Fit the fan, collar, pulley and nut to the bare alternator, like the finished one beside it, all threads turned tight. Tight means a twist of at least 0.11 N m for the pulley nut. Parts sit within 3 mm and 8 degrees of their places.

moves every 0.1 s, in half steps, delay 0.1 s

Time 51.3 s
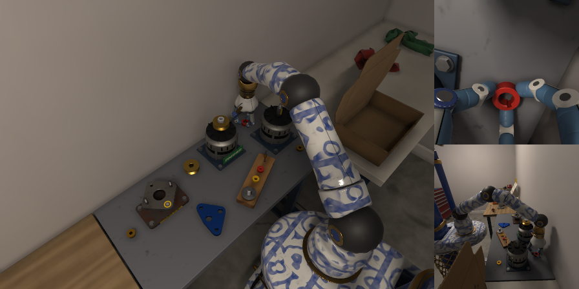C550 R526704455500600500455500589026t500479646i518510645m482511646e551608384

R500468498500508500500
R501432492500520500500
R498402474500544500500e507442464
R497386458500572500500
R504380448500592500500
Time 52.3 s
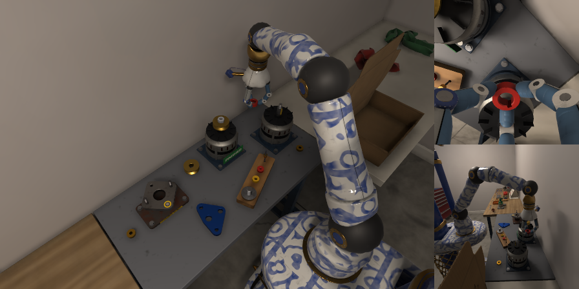C550 R532660438499600501567500574026t500479646i518510646m482511646e553582362

R585458487498608500500
R596478498500602498500
R580506504500586498500
R552524504500564500500
R524522504498534500500
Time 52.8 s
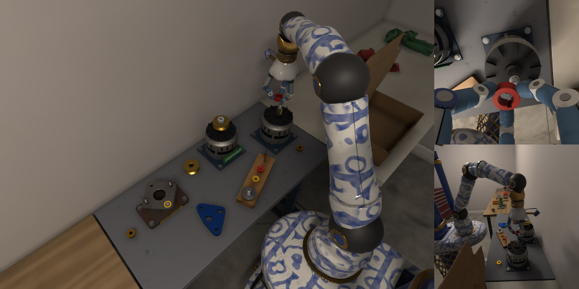C550 R553654436500600500600501493026t500479646i518510646m482511646e557576355

R508508501500512498500
hold
hold
R500514502
R500526502
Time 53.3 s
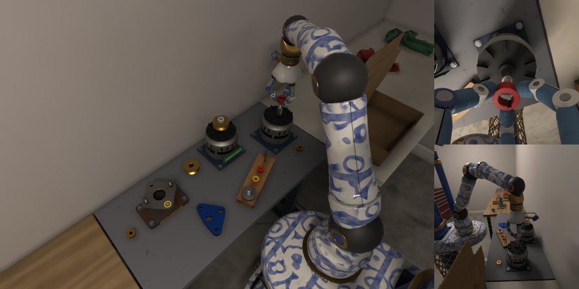C550 R555656436500600500598500483026t500479646i518510646m482511646e557577356

R500532502
R500530500
R500528500
R500528500
R500528498
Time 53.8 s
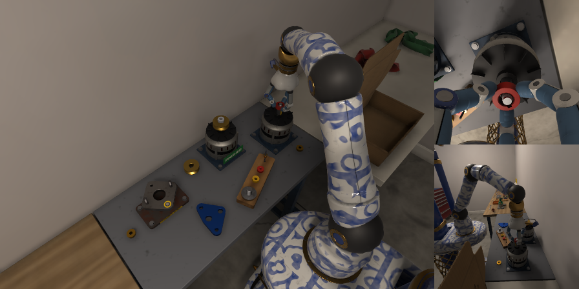C550 R555664436500600500599500483026t500479646i518510646m482511646e556578358

R500526500m518488490
R500522500
R500518500
R500510498
hold
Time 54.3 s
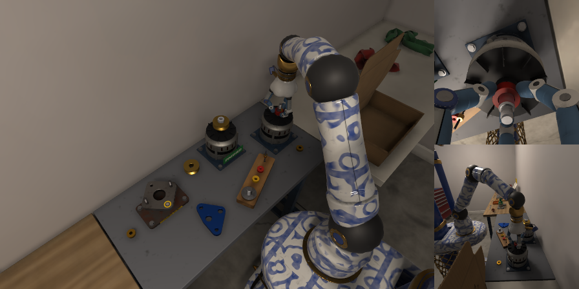C550 R555671436500600500599500483026t500479646i518510646m482510646e555580360

hold
R498500500t500511495i486492493m514491493
Rt500504499i495497498m505497498
Rt500499500i501500500m499500500
Rt500499500i501500500m499500500
Rt500498500i501501500m499500500
Rt500498500i501501500m498501500
Rt500498500i501501500
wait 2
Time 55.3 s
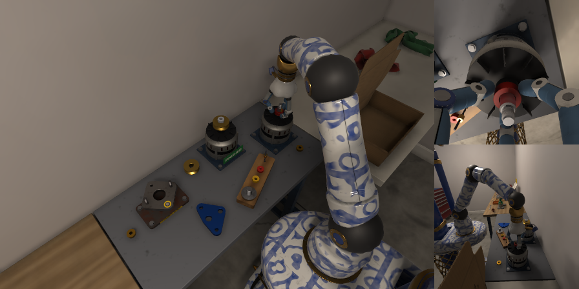C550 R555671436500600500599500483034t500475646i521513646m479513646e555580360

Rt500499500i501500500m499500500
Rm498501500
Rt500499500i502501500
R500494500t500499500
R500470500500498500500
R498444498500492500500t500498500i501501500m499501500
R483426485498476500500
R460424469498460500500t500497500i502501500m498501500
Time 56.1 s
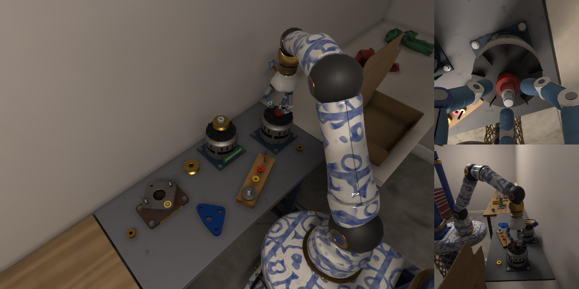C550 R554663435500600500599500488039t500473646i524514646m476514646e556578358

R434450447500444500500m498501500
R413482429500432500500t500497500i503501500m497501500
R404500422498428500500i502501500
R404502422498426500500t500497500i503502500m497501500
R404502422498426500500m498501500
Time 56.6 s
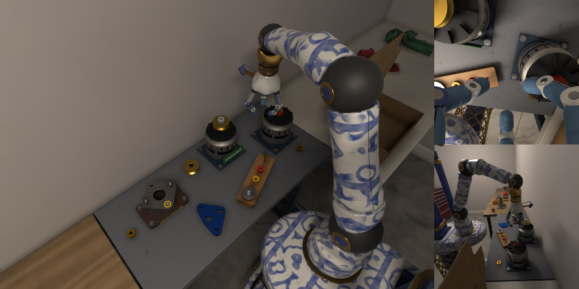C550 R534654419500600501590499544046t500469646i526515646m473515647e557571345

R404502422498426500500t500497500i503502500m497502500
R402504422498426502500
R404506424498424502500t500497500i503501500m497502500
R403512428498420500500i502501500
R401522434498414500500t500497500i503501500m498502500
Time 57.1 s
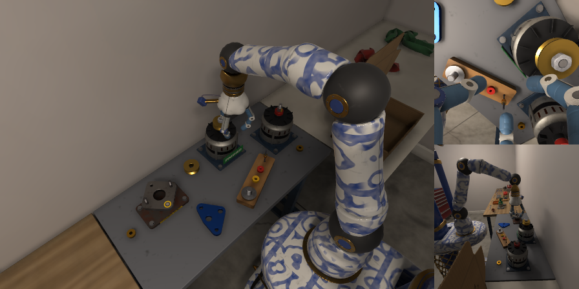C550 R508655398500600500539500592055t500465646i530517647m470517647e555569336

R400538446498408502500t500497500i503502500m498502500
R405554460498402502500m498501500
R413572481500400502500t500497500i503502500m497501500
R424588500500400500500m497501500
R438596519500406500500t500497500i503502500m497502500
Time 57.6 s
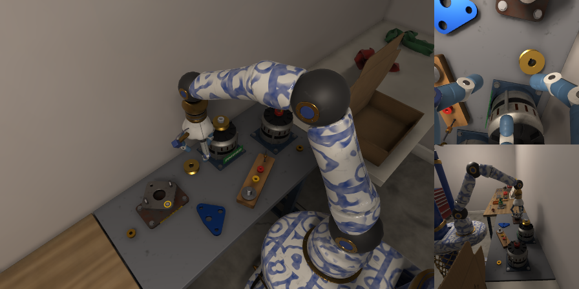C550 R482670387501600500452500588063t500461646i534520647m466519647e544575341

R451598532500416502500m497502500
R469584534500434502500t500497500i502501500
R482562529500454502500
R493532517500478502500
hold
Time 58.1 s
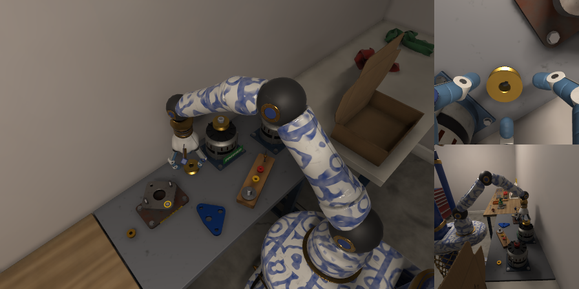C550 R472691394501600499410501543069t500457646i537521647m463521647e532588354

R502500502502500502500
hold
hold
hold
hold
R503516508t500502500i497499500m502498500
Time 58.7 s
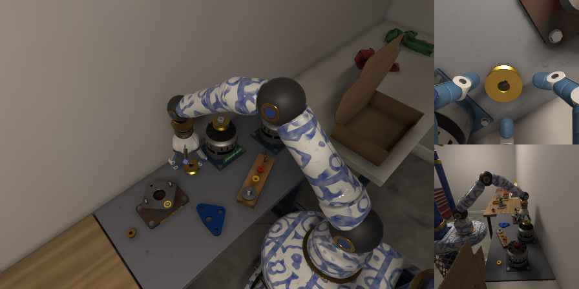C550 R472691394500600500409500542070t500457646i537521647m463521647e532589355

R505536516t500506499i492495498m508495498
R505544512t500501500i499499500m501499500
R502542504t500500501
R502536500t500499501i503502501m497502501
R500526500500500500500
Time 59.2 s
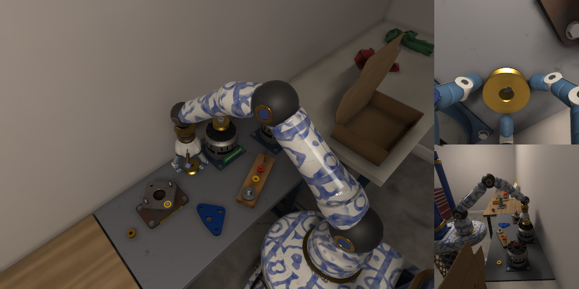C550 R473701397500600500410500543064t500459647i534519646m466520646e530593358

R500514498
hold
hold
Rt500503500i498499500m503499500
Rt500509500i493496500m507496500
Rt500502500i497498500m503498500
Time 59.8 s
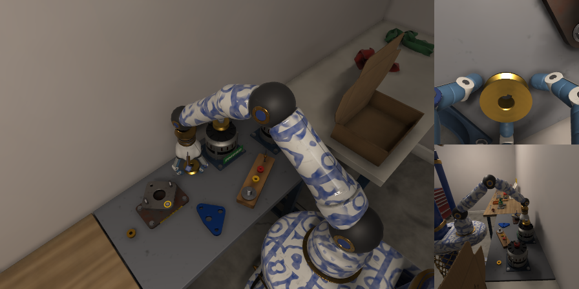C550 R473703396500600500410500543063t500461647i534520647m466520647e528594359

Rt500508498i490494498m510494498
Rt500504500i497498500m503498500
Rt500505500i496498500m504498500
Rt500503499i496498499m505497499
Rt500509496i487493495m513492495
Rt500515494i480489491m520488491
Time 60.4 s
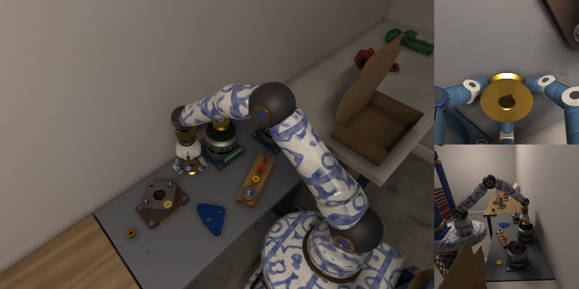C550 R473703396500600500410500543048t500468647i527516646m472516647e528594359

Ri482489492
hold
hold
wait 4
R500468502500498500500
R502432502500494500500
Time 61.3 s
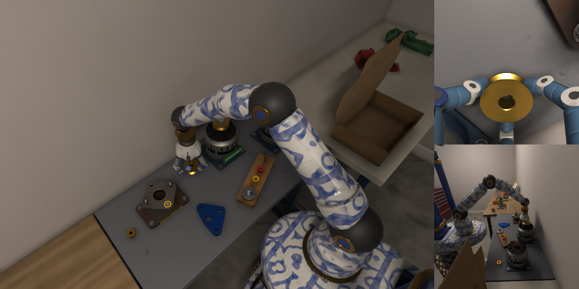C550 R473703396500600500410500543045t500469645i526515646m474515646e528594359

R512400505500488500500
R519380510500480500500
R533374517500472498500
R546378522498468498500
R562388529498466500500
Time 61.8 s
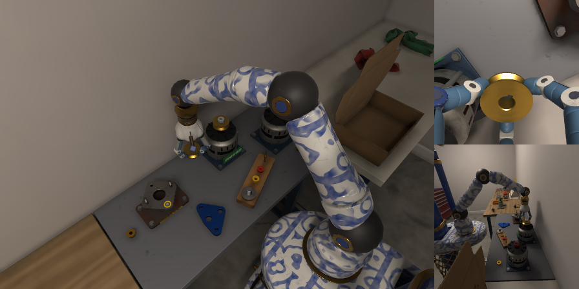C550 R477677398500600501404500529045t500469645i526515646m474515646e538584354

R575400536500464500500
R591420543500462498500
R602438550500464498500
R612458555500466498500
R616474555500466498500
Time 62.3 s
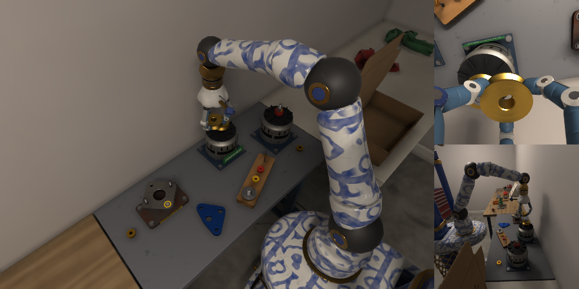C550 R498654409499600500400499496045t500469645i526515646m474515646e554575351

R616488555498468498500
R618498555498470498500
R618504555500472500500
R618504555500472500500
R616502555500472498500
